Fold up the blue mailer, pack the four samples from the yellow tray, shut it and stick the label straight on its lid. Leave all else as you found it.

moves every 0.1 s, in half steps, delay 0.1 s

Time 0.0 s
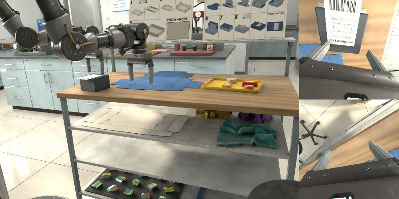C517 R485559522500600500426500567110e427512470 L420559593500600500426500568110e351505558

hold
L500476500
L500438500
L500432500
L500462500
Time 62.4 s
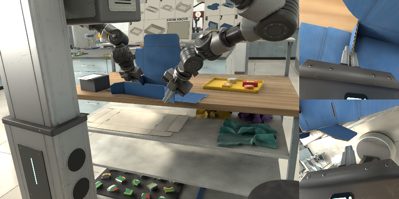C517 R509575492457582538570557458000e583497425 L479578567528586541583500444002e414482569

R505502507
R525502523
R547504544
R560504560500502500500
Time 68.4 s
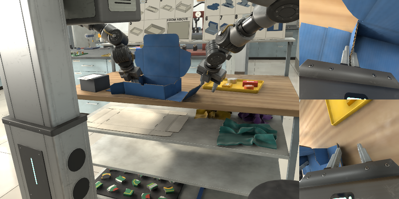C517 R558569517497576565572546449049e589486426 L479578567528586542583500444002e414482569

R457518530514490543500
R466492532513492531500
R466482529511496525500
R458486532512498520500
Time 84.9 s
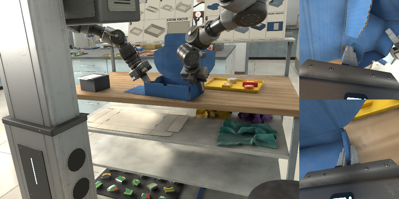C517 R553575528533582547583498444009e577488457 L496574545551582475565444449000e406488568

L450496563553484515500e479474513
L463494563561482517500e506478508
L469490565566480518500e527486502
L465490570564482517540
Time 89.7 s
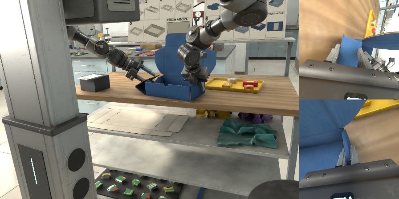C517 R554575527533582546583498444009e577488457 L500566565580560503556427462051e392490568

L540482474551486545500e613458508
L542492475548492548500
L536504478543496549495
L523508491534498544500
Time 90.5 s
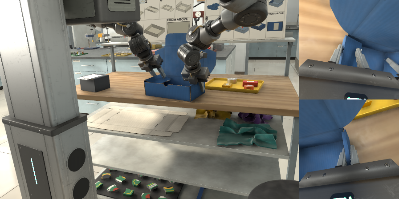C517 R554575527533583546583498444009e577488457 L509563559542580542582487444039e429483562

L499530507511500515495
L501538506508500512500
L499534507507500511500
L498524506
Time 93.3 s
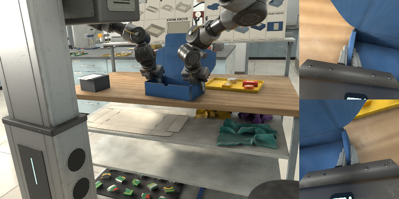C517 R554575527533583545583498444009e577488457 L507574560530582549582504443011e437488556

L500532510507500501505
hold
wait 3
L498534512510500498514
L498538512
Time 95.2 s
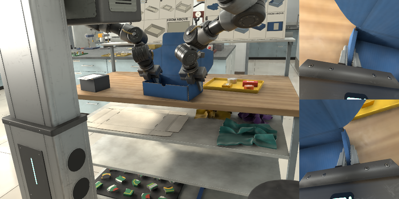C517 R550574529533582547583498444009e576489459 L503575561530583547583501444009e433488559

R408508533503496497500 L406504526508496496500e428494534
R411508532503494497500 L406504526508496496500e426490532
R427508528 L425504521508496496500e436496524
R444508521503496497500 L443504518e450496516
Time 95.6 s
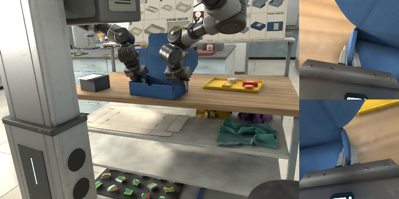C517 R534574535531582548585498447009e566494468 L484575565528583548585501448009e419486565

R468508510 L470504511
hold
L499504504
R499506502
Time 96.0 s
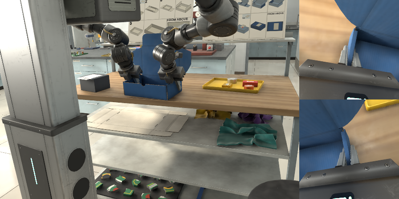C517 R528574537531582548585498448009e561496472 L479575567528583548586501448009e413486567

hold
hold
B504500500
B517500500
B533500501
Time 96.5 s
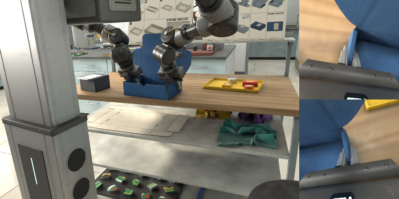C517 R528574537531582548585498448009e561496472 L479575567528583548586501448009e413486568

B544500501
B546500501
B538500501
R502504501 B522500501
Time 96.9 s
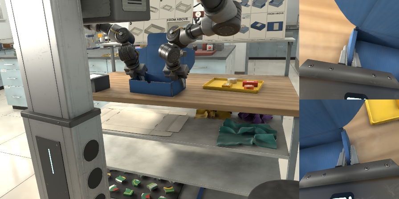C517 R537575553530583547585499448009e571497489 L488575583527584547586501448009e423485584

hold
hold
hold
R502506501503500497500
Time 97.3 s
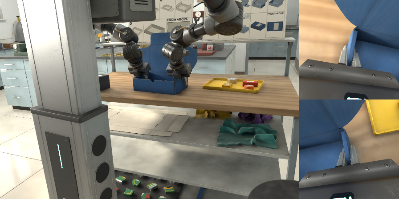C517 R539574556531582548586499448009e572496491 L489574585528583548586501448009e423485586

hold
hold
hold
R500500500500500500500 L500500500500500500500
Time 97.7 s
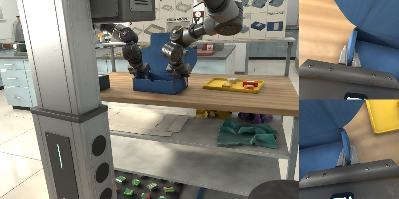C517 R539574555530582548586499448009e572497491 L489575585528583548586501448009e423485586

hold
hold
hold
hold
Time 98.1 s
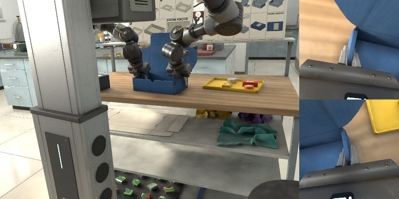C517 R539575555530583548586499448009e572497491 L489575585527584546586501448009e423485586

R505506504498500499500 L502500501503500500515
R508512506497500497500 L502494501501500498521
R508512506498500496500 L501460498
R507512504 L501420496502502494536
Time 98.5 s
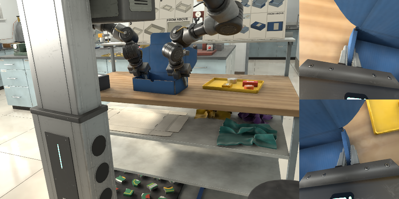C517 R539575556529583548586499449009e572496491 L489575585527584547586501449009e423485586

L488402498504514493500
L476404504503528490500
L469434518505540488500
L473460532503544487500
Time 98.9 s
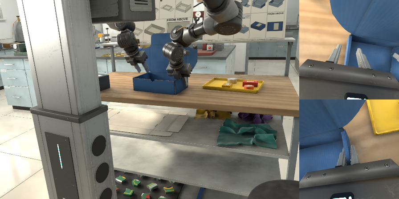C517 R539575556530584546586498449009e571496492 L487557584536582545581498441045e416476591

L475474542504546485500e354476503
L475470549507556482500e356472492
L468466557509568476500e356468482
L465458567510576472500e371468476
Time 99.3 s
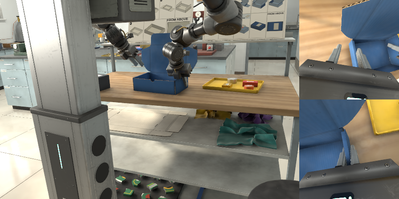C517 R539575556530584546586498449009e571496491 L482551591555577533557493418045e388471592

L463456573509580471500
L488462583509574474500
L523472597508562478500
L560486594504542485500
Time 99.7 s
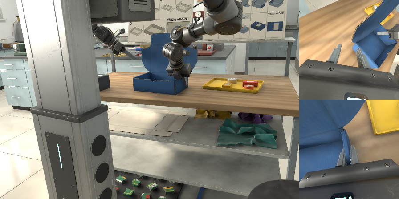C517 R539575556530584546586498449009e572496491 L476543605577564502509493401045e371465589

L577500577
L579506537501504498500
L568504494
L534506463
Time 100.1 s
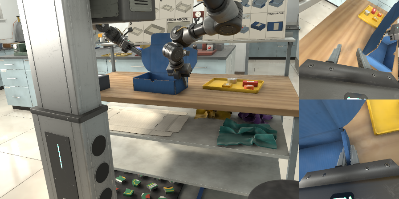C517 R539575556530584546586498449009e571496491 L489541620580558488489496401045e388467593

L490514450
L464516444500502500500
L463510438498510499500e458494494
L491502433498528499500
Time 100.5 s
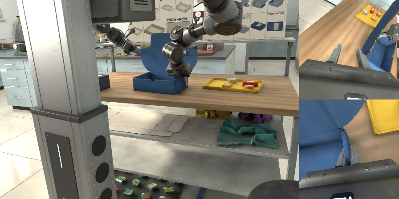C517 R539575556530583546586498449009e571496491 L490543610580559489489496401045e386469592

L524500434498548499500
L548498436498556499500
L561500436498554499500
L567502454498540499500
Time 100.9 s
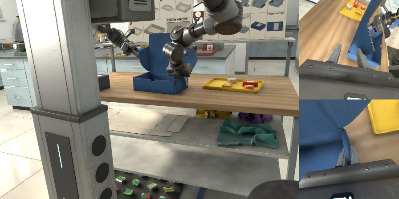C517 R539575556530583546586498449009e571496491 L492543596574558465459496409045e396466594

L570506475498526499460
L556506492498514499460
L533504498500506500460
L512502502500500500472
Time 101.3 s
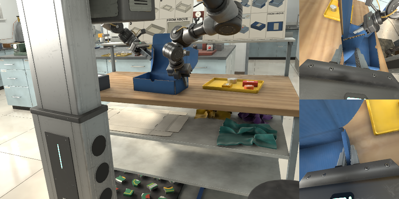C517 R539575556530583546586498448009e571496491 L503544592567557452445496417028e408468594

hold
hold
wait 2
R502502501500500500500
hold
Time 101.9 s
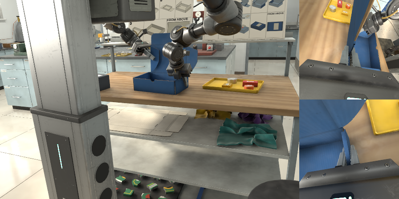C517 R539575556530583546585498448009e571496491 L504544591567557452444495417006e410468594

hold
hold
hold
R500500500500500500500
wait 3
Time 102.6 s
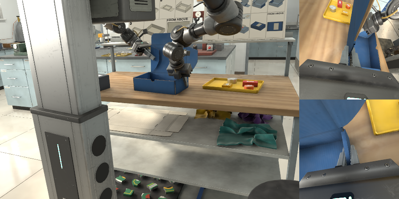C517 R539575556529584546585499448009e571496491 L504544592567557452444495417006e410468594

R500500500500500500515
hold
hold
hold
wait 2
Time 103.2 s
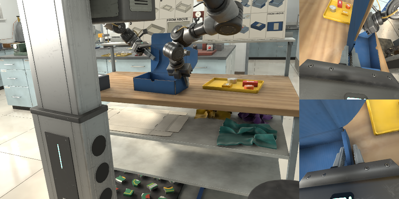C517 R539575556529584546585499448024e572496491 L504544592567557452444495417006e410468594

R500492500503500497506
R500462500505500497500
R497430495504500501534e511478509
R489408475496500507500e512440533
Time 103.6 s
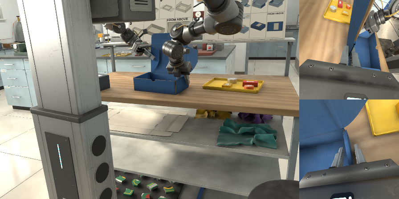C517 R539570556530583548586499448037e572496491 L504544592567556452445495417006e410468594

R490406455488500511500e515388554
R526432446476502514500e541366532
R571466452466502516500e567374488
R607494475473500514500e576414449
